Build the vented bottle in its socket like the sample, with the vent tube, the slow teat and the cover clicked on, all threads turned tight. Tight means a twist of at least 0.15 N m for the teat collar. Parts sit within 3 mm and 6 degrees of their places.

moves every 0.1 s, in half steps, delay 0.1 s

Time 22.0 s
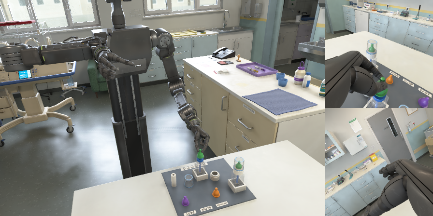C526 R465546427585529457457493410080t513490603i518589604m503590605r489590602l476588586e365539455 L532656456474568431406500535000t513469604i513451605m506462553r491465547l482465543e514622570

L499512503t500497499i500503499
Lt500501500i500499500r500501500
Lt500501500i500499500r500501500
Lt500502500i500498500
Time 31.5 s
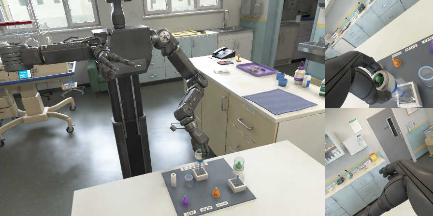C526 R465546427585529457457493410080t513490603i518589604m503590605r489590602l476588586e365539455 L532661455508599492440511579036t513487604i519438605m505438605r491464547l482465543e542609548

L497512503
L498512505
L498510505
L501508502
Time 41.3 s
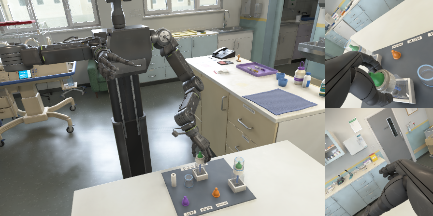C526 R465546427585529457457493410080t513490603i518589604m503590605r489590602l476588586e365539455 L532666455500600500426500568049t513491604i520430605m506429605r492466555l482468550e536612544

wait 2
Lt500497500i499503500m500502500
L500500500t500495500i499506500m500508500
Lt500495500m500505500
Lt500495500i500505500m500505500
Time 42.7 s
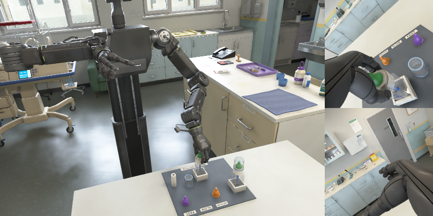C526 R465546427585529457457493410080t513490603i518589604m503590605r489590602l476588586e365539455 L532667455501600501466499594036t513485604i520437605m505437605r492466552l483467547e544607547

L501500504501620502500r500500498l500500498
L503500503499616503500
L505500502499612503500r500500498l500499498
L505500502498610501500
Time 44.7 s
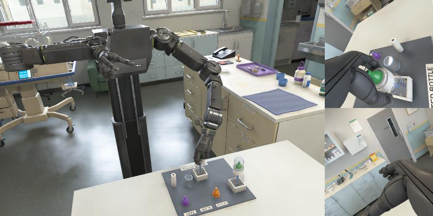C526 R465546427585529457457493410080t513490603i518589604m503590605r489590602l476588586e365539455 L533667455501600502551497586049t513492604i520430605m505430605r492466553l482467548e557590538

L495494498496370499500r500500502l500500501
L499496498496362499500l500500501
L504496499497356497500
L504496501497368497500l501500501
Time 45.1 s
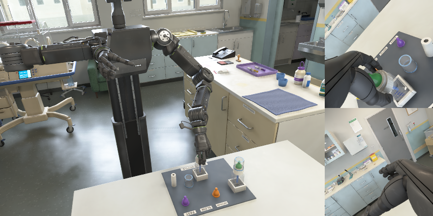C526 R465546427585529457457493410080t513490603i518589604m503590605r489590602l476588586e365539455 L531667455499600502480498598049t513492604i520430605m505430605r492466555l482467549e550602547

L503496503497388497500
L501498504499426496500e443532476
hold
hold
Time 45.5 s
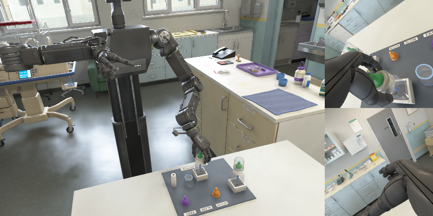C526 R464546427585529457457493410080t513490603i518589604m503590605r489590602l476588586e365539455 L532666455499600500429500570049t513492604i520430605m505430605r492466555l482467550e535613545

hold
hold
hold
hold
hold
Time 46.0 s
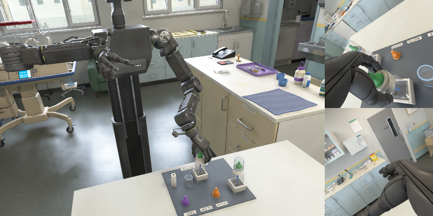C526 R465546427585529457457493410080t513490603i518589604m503590605r489590602l476588586e365539455 L532666455500600500427500568049t513492604i520430605m505430605r492466555l482467550e534613544

L498500501
hold
hold
L499498503
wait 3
L501500504t500495500i500505500m500505500
hold
Lt500495500i500505500m500505500
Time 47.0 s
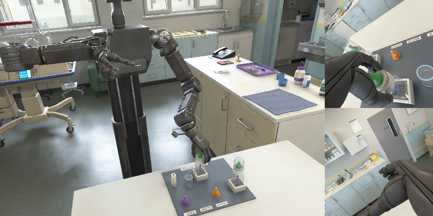C526 R465546427585529457457493410080t513490603i518589604m503590605r489590602l476588586e365539455 L532666455500600500427500568048t513491604i520431605m505430605r492466555l482467550e534613544

Lt500496500i500505500m500505500
Lt500496500i500505500m500505500
L499500503500504500500i500501500m500501500
L499500503500524500500t501488498i499504499m500503499r500500498l500500499
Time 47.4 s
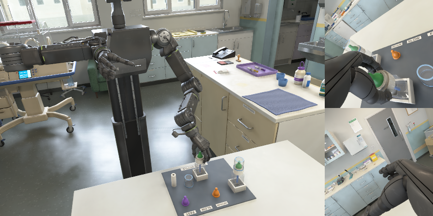C526 R465546427585529457457493410080t513490603i518589604m503590605r489590602l476588586e365539455 L532667455500600500427500568039t513487605i520436605m505436605r492466555l482467550e534613544

L499500503500550500500t501480496i499507499m500507498l500500498
L501500502500580500500t501479495i499510498m500509497r500500497
L501500502500604500500t501479495i499512498m500511497l501500498
L501500502501618502500r500500498l501500498
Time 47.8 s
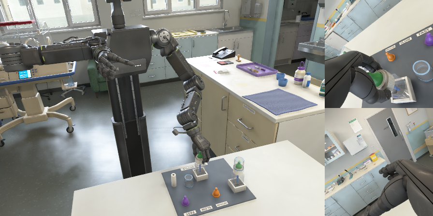C526 R464546427585529457457493410080t513490603i518589604m503590605r489590602l476588586e365539455 L532667455501600501445500583036t513485604i520436605m505436605r492466553l482467548e539611547

L501500502499624503500r500500498e588414484
L501500504499620503500r500500498l500500498
L503500503499616503500
L505500502501614502500r500500498l500500498
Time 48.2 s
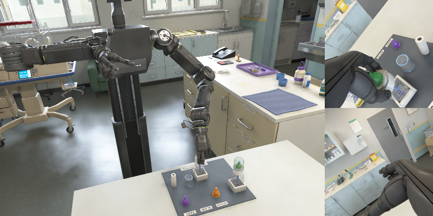C526 R465546427585529456457493410080t513490603i518589604m503590605r489590602l476588586e365539455 L531667455501600501512499599036t513485604i520437605m505437605r492466551l483467546e553598546

L504500501501614502500
L503500501499618503500
L500500500497622503500t500479495r500499498l500499499
L498500501498614505500
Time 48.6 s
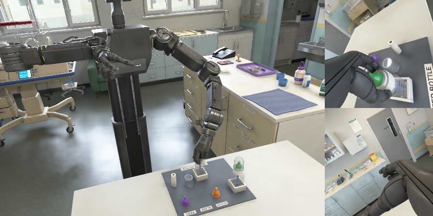C526 R464546427585529456457493410080t513490603i518589604m503590605r489590602l476588586e365539455 L532667455502600501570498571036t514485604i520436605m505437605r492466549l482467544e556591536

L498498501499600503500t499481496i499510499m500510498
L498498501501570502500t500491498i500505499m500504499r500500501
Lt500501500i500500499m500499500r500501501l500501501
L499498503i500499500
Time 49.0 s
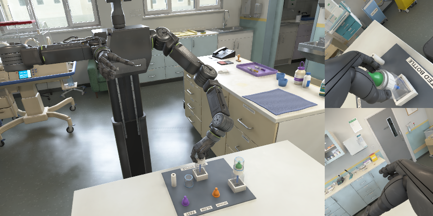C526 R465546427585529456457493410080t513490603i518589604m503590605r489590602l476588586e365539455 L532667455500600499598500521036t514485604i520436605m505436605r492465548l482466543e548592523

Lt500501500i500498500m500498500
L499496504500484500500t500502500i500498500m500498500
L499498503500460500500t500504500i500497500m500496500
L499498503500428500500t499505500i500496500m500495500r500500502l500500502
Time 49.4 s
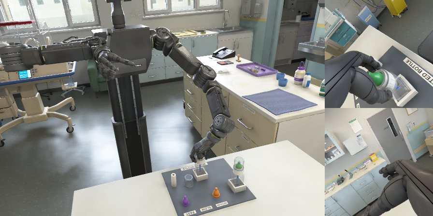C526 R465546427585529457457493410080t513490603i518589604m503590605r489590602l476588586e365538455 L532667455500600500599500516041t514487604i520434605m505434605r492466549l482467544e547592522

L499498504500402500500m500497500r500499504l500500503
L499498504500386500500t499502500l501501503e547492579
L499498504500382500500r500500503l501501502
L493498505498380501500t499500500r500501502l500500501e515512567
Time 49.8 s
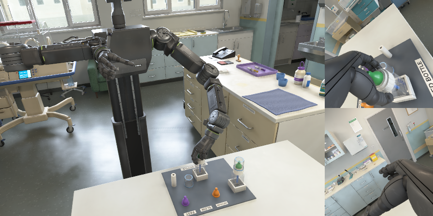C526 R465546427585529457457493410080t513490603i518589604m503590605r489590602l476588586e365539455 L533667455501600501579498561049t514492604i520430605m505430605r492466552l482467547e554592534

L491496503496380501500r500500502l500500501e482548568
L491494499494378502500r500500502l500500501e453576566
L499494498496374499500l500500501e433584550
L504496499495372498500l500500501
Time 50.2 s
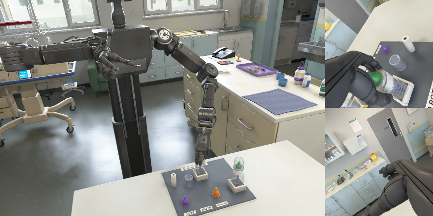C526 R465546427585529457457493410080t513490603i518589604m503590605r489590602l476588586e365538455 L531667455500600502522498597049t513492604i520430605m505430605r492466555l482468548e554597545

L504496501497372497500
L504498501497382497500l500499501
L503498503499398498500
L501500504501428497500e442532474
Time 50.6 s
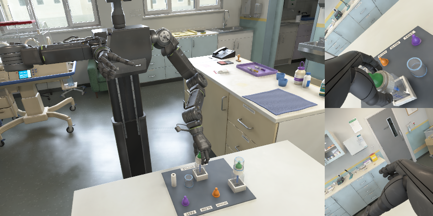C526 R465546427585529457457493410080t513490603i518589604m503590605r489590602l476588586e365538455 L532667455499600500453500588049t513492604i520430605m505430605r492466555l482468549e540611548

L499500504501458497500
hold
hold
hold
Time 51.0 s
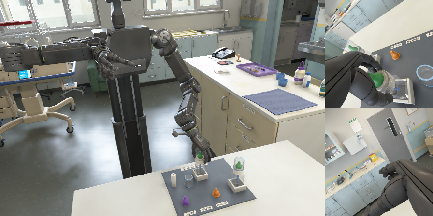C526 R464546427585529457457493410080t513490603i518589604m503590605r489590602l476588586e365539455 L532667455500600500427500569049t513492604i520430605m505430605r492466555l482467550e532615545

hold
L499500503t500496500i500504500m500503500
L499502503t500495500i500506500m500505500
Lt500495500
Lt500495500i500505500m500505500
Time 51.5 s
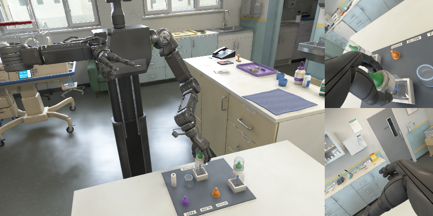C526 R465546427585529457457493410080t513490603i518589604m503590605r489590602l476588586e365539455 L532667455500600500427500568044t513489604i520433605m505432605r492466555l482467550e532615545

Lt500496500i500505500m500505500
L499498503500504500500t500499500i500500501m501500500
L499498503500524500500t500491499i499503500m500502499r500500499l501500499
L499500503500552500500t501483497i499507499m500506498r500500497l501500498
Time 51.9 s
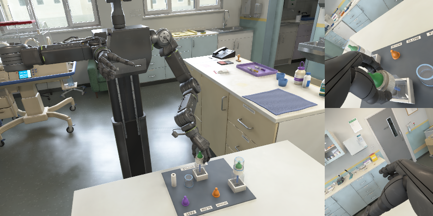C526 R465546427585529457457493410080t513490603i518589604m503590605r489590602l476588586e365539455 L532667455500600500428500569039t513487605i520435606m505436605r492466555l482467550e532615545

L501500502500584500500t501479495i499510497m500510497
L501500502501606502500i499510498l500500498
L501500502501620502500t501479495i499512498m500511497r500500498l500500498e596424500
L501500502501624502500r500500498
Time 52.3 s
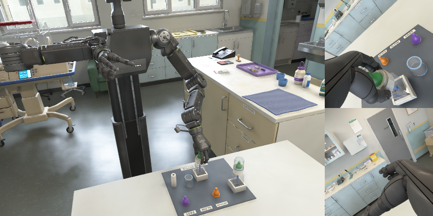C526 R465546427585529457457493410080t513490603i518589604m503590605r489590602l476588586e365539455 L531667455501600501468499595036t513485604i520436605m505436605r492466553l482467548e541610549

L501500504499624503500r500500498l500500498
L504500505499620503500r500500498
L508500504499618503500
L507500502499618503500r499500498l500499498
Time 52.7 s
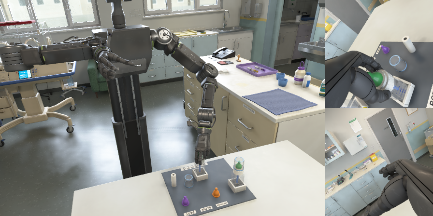C526 R465546427585529456457493410080t513490603i518589604m503590605r489590602l476588586e365539455 L531667455501600501538498592036t512485604i520437605m505436604r492466550l482467546e555596544

L502498499499622503500
L498500501499624503500
L498500501499614503500m500511498r500499499l500499499
L498498501499598503500t501482496i499510498m500509498
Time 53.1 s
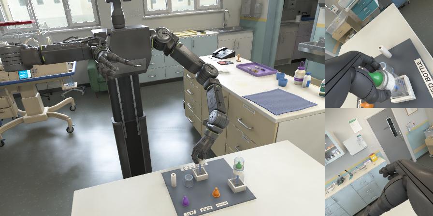C526 R464546427585529456456493410080t513490603i518589604m503590605r489590602l476588586e365539455 L532667455501600500589499546035t513484604i520436605m505436604r491466549l482466544e553593532

L498498501501566502500t500493499i499504499m500504499
L498496501501536502500t500501500i500499500m500499500r500501501l500501501
Li500499500
Lt499501500i500498500m500498500
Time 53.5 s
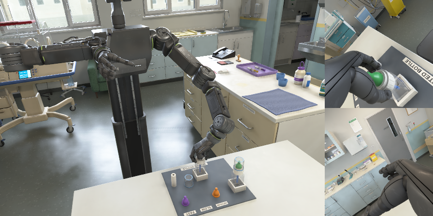C526 R465546426585529457457493410080t513490603i518589604m503590605r489590602l476588586e365539455 L532667454500600500599500512038t514486604i520435605m505435605r492466548l482466544e546593521

L499498504500482500500t499502500i500498500m500498500
L499498503500456500500t499505500i500496500m500495500
L499498504499422498500i500496500m500495500r500500502l501501502
L501498504499398498500m500497500r500500505l501501503e547502585
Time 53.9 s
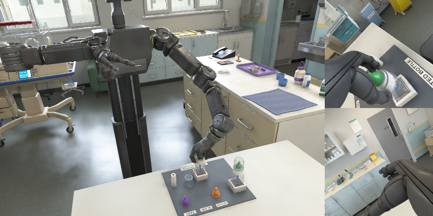C526 R465546427585529457457493410080t513490603i518589604m503590605r489590602l476588586e365539455 L532667454500600500597500525045t513489604i520432605m505432605r492467549l482466544e547593523

L501498504500382500500r500499504
L499498504498376501500r500499503
L495496504498376501500m501500500r500500502l500500501e514514569
L492496503496378501500r500500502l500500501
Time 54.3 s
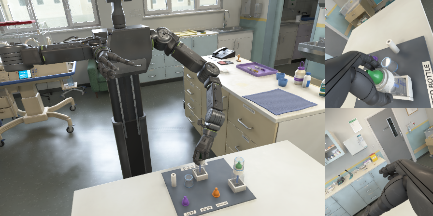C526 R465546427585529457457493410080t513490603i518589604m503590605r489590602l476588586e365539455 L533668455502600502560497580049t513491604i520430605m505430605r492466554l482467547e555593537

L491494499494378502500l500500501
L497494497494374500500l500500501
L501496497495372498500l500500502
L504496499497370497500
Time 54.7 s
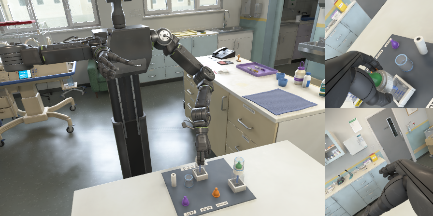C526 R465546427585529457457493410080t513490603i518589604m503590605r489590602l476588586e365539455 L531667455499600502494498600049t513492604i520430605m506430605r492466555l482467549e551601547

L503498501497382497500
L501498504499398496500
L499498504499430498500
L499498504501460497500
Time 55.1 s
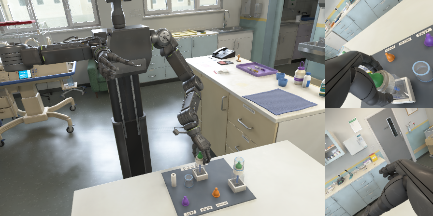C526 R465546427585529457457493410080t513490603i518589604m503590605r489590602l476588586e365539455 L532667455499600500435500576049t513492604i520430605m506430605r492466555l482467550e536613547

hold
hold
L501500502
hold
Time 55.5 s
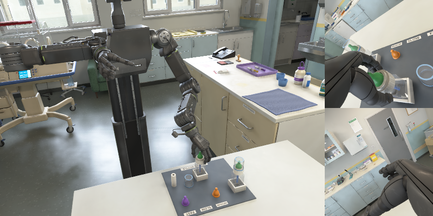C526 R465546427585529457457493410080t513490603i518589604m503590605r489590602l476588586e365539455 L532667455500600500427500568049t513492604i520430605m506430605r492466555l482467550e532615545

Lt500496500i500504500m500504500
L500500500t500495500i500505500m500509500
L500502500t500495500i500505500m500505500
Lt500496500i500505500m500505500
L501500502t500501500i500505500m499500500
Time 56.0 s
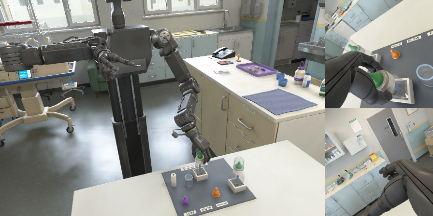C526 R465546427585529457457493410080t513490603i518589604m503590605r489590602l476588586e365539455 L532667455500600500427500568040t513488604i520434605m506436605r492466555l482467550e532615545

Lt500491499i499504499m499505499l500500499
L501500502500508500500t502476495i498510498m499511497r500500498l501500498
L499500503500530500500t503463488i498515496m500516495
L499498503498558501500i498517496m500516494r500500497l501500498e551474518
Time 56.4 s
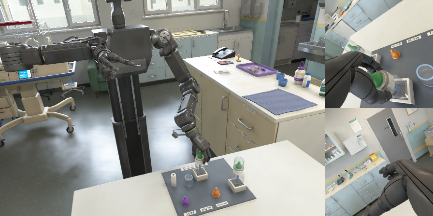C526 R465546427585529457457493410080t513490603i518589604m503590605r489590602l476588586e365539455 L532667455500600500427500569036t513486604i520437605m505437605r492466555l482467549e532615545

L499500503498588501500t503464486i498520495m500518493l501500498
L501500504500608500500t503465487i498519495m500518494r500500498
L501500504501620502500t503467488m500517494r500500498l500500498
L501500502501624502500t502470491i499516497m500515496r500500498l500500498
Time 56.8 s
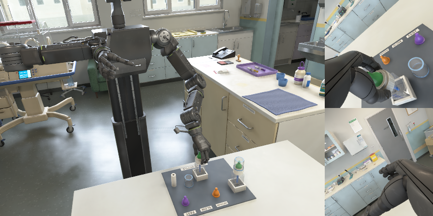C526 R464546427585529457457493410080t513490603i518589604m503590605r489590602l476588586e365539455 L531667455501600501463500593034t513484604i520437605m505438605r492466552l483467547e542609548

L501502504499624503500t501475493i499513498m500513497r500500498
L503502503499620503500t501480495i499511498m500510497r500500498l500500498
L508502504499618503500t501484497i499509499m500509498r500500498l500499498
L507500502498618501500t501488498i499507499m500507499r500499498
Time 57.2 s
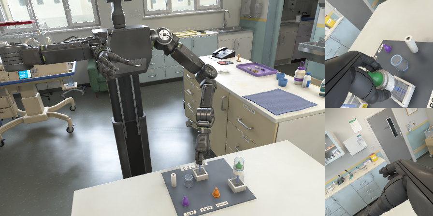C526 R465546427585529456457493410080t513490603i518589604m503590605r489590602l476588586e365539455 L531668455501600501533499594035t512485604i520436605m505437605r492467550l482467545e555596543

L503500501499622503500t501487498i499508499m500508499
L500500500499624503500t500482496i499511498m500510497l500499499
L499500503499612504500t499476493i499515497m500513496r499499499
L499500503499592503500t498472491i499517496m500515495
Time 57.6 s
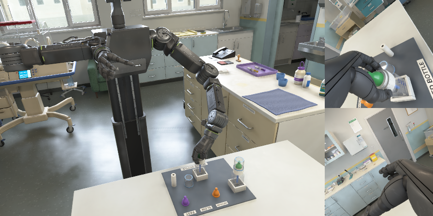C526 R464546427585529456456493410080t513490603i518589604m503590605r489590602l476588586e365539455 L532668455501600500585499552036t516485605i520436605m504438605r492466548l482466543e552593532

L499500504501560502500t496470490i498518496m501515495l500499500
Lt495470490i498519495m501515495r500499500
Lt494471490
Lt492473492i499518496m501514496
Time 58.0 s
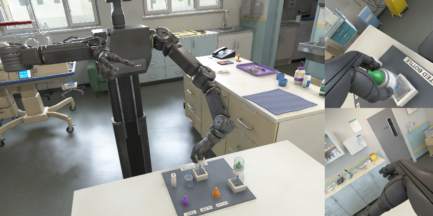C526 R464547426585529457457493410080t513490603i518589604m503590605r489590602l476588586e365538455 L532668454500600499599500514034t519484604i520436605m504438605r491465547l482465543e546593521

Lt491476492i499516496m502512496
Lt489478494i499514497m502511497r500499499
L499498504t494489498i499507499m501506499
Lt500499500i499500500m499500500r500501500
Lt500501500i500499500m500499500r500501500
Lt500501500i500499500m500498500
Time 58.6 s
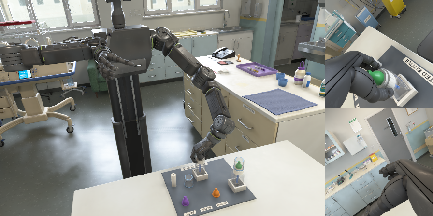C526 R464546427585529457457493410080t513490603i518589604m503590605r489590602l476588586e365538455 L532668454500600500599500513036t519485605i519434605m503438605r492464547l482465543e546593521

Lt499502500i500499500m500498500
Lt499502500i500498500m500497500
Lt497508500i500493500m501492500r500501502l500502502
Lt496506500m502493500r500501505l500501502
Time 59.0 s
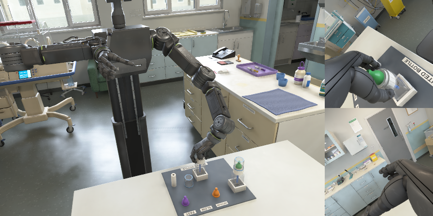C526 R465546427585529457457493410080t513490603i518589604m503590605r489590602l476588586e365538455 L532668455500600500599500512041t519487605i520432605m503435605r492465547l482465543e546593521

Lt495504500i500497500r500501504l500502505
Li500502500m501499500l500500503
L499492503500496500500t498501500i500501500m501499500r500500502l500500502
L499470503499476498500t499501500l501500501
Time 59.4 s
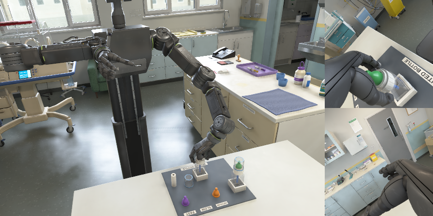C526 R465546427585529457457493410080t513490603i518589604m503590605r489590602l476588586e365538455 L532668455500600500599500512051t514493605i520428606m505429605r492466551l481466547e546593521

L499444503499450498500t499502500i500498500m501498500r500500502l500500501
L496426501500426500500m500498500r500500502l500500501e568472578
L491422499499412503500t499502500i500498500m500498500l500500501
L482438492499406503500r500500502
